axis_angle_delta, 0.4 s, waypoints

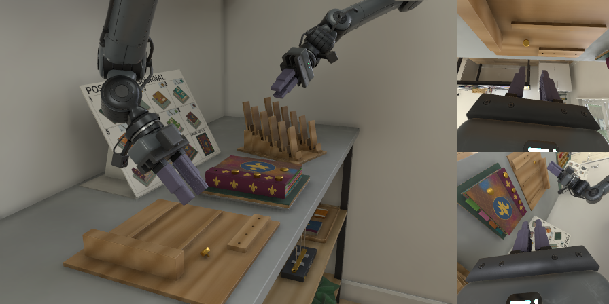R 337 -145 1060, 30 79 -54, 16 52 84, 13. L 359 282 940, -67 0 -74, -12 -99 10, 31. Base. Camera 23 872 1220, 39 -87 -29, -91 -41 -1

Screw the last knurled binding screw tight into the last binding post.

right position: 0.0 0.0 0.0
left position: 0.2 1.7 -0.5; rotation: 0.64 0.29 0.71 9.2
base: 0.0 0.0 0.0
